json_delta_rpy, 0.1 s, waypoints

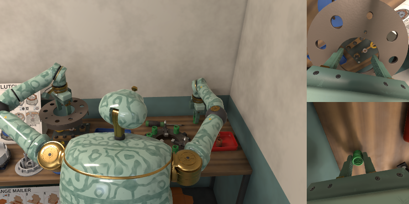R 696 -308 29, 0 0 -100, -97 -23 0, 28. L 471 339 180, 0 0 -100, 64 77 0, 77. Base. Camera -625 -180 991, 83 7 -55, 10 -100 2

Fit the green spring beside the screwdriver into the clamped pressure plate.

{"right": {"position": {"x": -0.6, "y": -0.2, "z": 0.4}, "rotation": {"roll": 0.0, "pitch": -0.2, "yaw": 0.1}, "grip": 0.00}, "left": {"position": {"x": 0.1, "y": -0.9, "z": 4.3}, "rotation": {"roll": -0.5, "pitch": -0.1, "yaw": 0.0}, "grip": 1.00}}
